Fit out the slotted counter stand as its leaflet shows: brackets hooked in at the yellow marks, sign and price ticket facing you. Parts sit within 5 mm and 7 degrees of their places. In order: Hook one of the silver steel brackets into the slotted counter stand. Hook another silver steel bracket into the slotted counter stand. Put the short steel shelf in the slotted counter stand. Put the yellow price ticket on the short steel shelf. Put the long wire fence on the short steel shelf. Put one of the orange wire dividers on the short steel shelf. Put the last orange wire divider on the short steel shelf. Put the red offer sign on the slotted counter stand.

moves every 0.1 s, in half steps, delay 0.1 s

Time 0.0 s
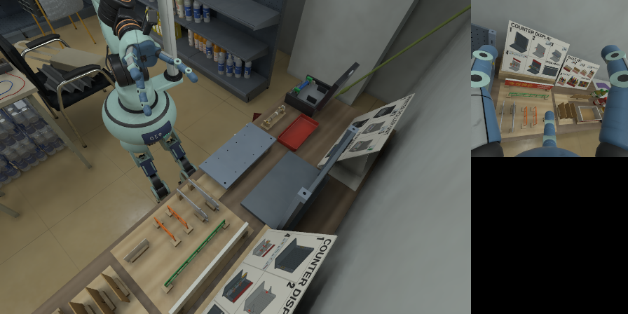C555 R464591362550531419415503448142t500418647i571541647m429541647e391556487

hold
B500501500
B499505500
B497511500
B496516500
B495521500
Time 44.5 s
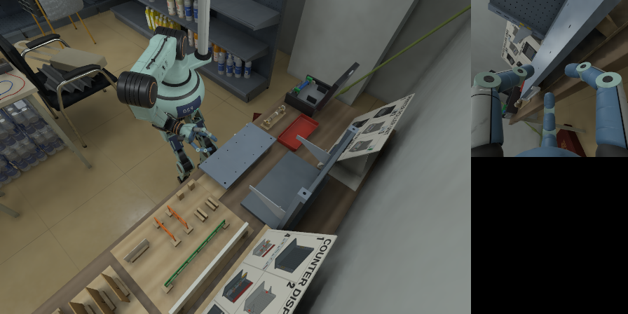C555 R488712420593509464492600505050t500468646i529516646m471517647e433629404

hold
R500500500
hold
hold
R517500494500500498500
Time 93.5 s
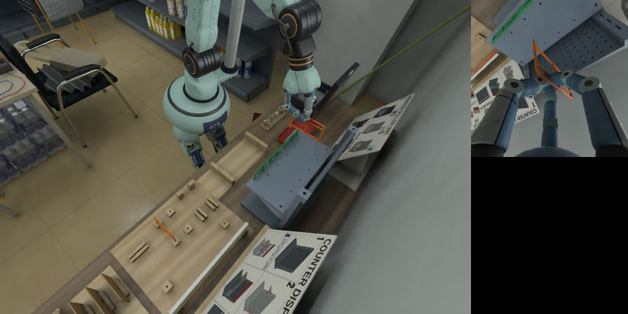C555 R560627376524593474591469473000t500495645i508505644m497504647e489550455

R523602509
R513604504502498502500
R504596503
R502588502
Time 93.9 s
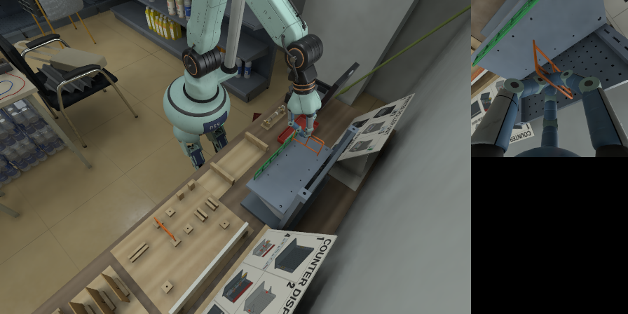C555 R565649378522594475592471473000t500495645i508505644m497504647e496552448

R500566500500500500500
R498546500
R498522500
hold
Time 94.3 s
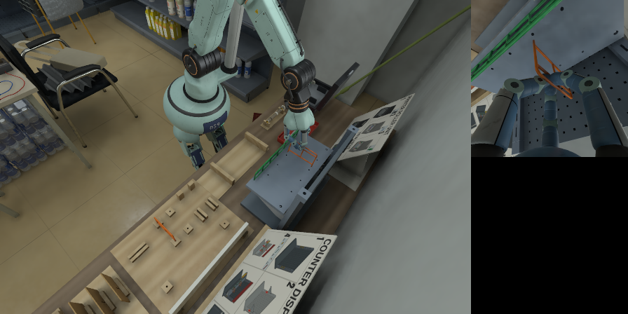C555 R565662378522594476592471473000t500495645i508505644m497504647e500554445

hold
hold
R500508500
R502516498502502502500
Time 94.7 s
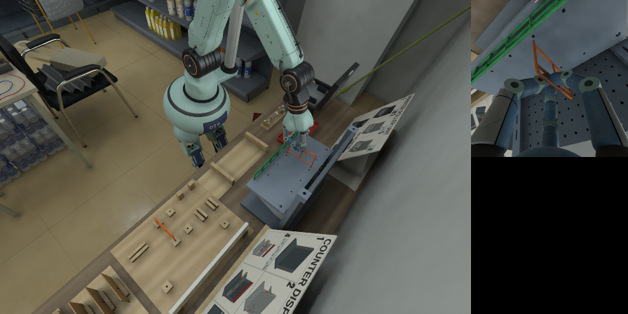C555 R565663378523594476592471473000t500495645i508505644m497504647e500554444

R502512498
R500504500500500500500
hold
hold
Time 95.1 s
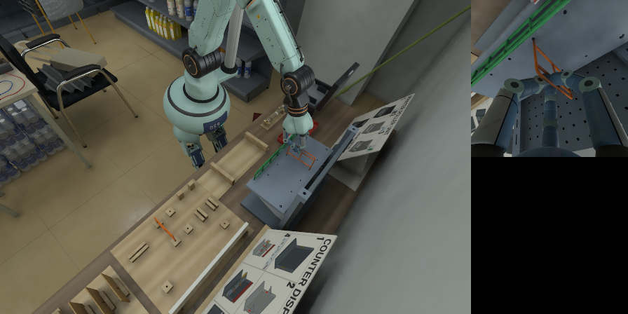C555 R565665378522595476592472472000t500495645i508505644m497504647e501555443

hold
R500508500
R500516500
R500520500
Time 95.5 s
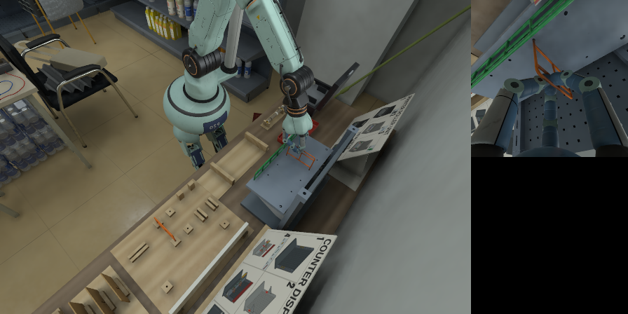C555 R565667378522595476592472473000t500495645i508505644m497504647e502555443

R500518500
R500510500
hold
Ri474485478m532479469
